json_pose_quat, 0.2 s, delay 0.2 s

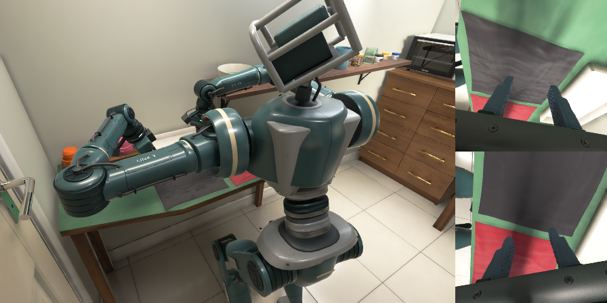R 308 176 875, 0 0 -100, 81 58 0, 50. L 290 373 862, 15 -36 -92, 97 25 6, 52. Base. Camera -468 414 1374, 77 -32 -55, -37 -93 2
{"right": {"position": [0.308, 0.176, 0.875], "rotation": [0.001, -0.456, -0.890, 0.001], "gripper": 0.050}, "left": {"position": [0.290, 0.373, 0.862], "rotation": [0.173, 0.606, 0.770, -0.099], "gripper": 0.052}, "base": [0.000, 0.000, 0.000]}

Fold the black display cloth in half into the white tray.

{"right": {"position": [0.300, 0.175, 0.850], "rotation": [0.004, -0.565, -0.825, 0.004]}, "left": {"position": [0.285, 0.364, 0.845], "rotation": [0.084, 0.635, 0.767, -0.042], "gripper": 0.049}}
